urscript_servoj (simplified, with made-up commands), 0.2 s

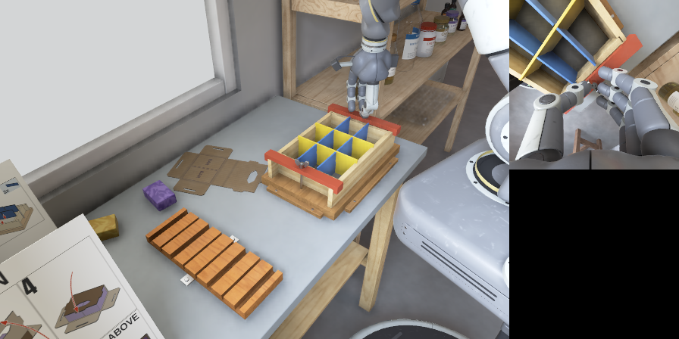R joints -11 33 -36 116 21 42 -24, 528 -171 121, 6 -4 -100, 84 -54 7, 11, tips 0 -17 175, 30 16 178, 0 17 178, -30 16 178. Torso joints 804. Camera -114 569 675, 67 -39 -62, -55 -84 -6
servoj([-0.1851, 0.5810, -0.6270, 2.0260, 0.3621, 0.7269, -0.4134])
rq_move(237)
set_thumb([0.000, -0.017, 0.175])
set_index([0.030, 0.016, 0.178])
set_middle([0.000, 0.017, 0.178])
set_ring([-0.030, 0.016, 0.178])
set_torso([0.804])

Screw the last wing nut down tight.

servoj([-0.2479, 0.6082, -0.6960, 2.0219, 0.3978, 0.7516, -0.2158])
rq_move(239)
set_index([0.030, 0.014, 0.178])
set_middle([0.000, 0.014, 0.178])
set_ring([-0.030, 0.014, 0.178])
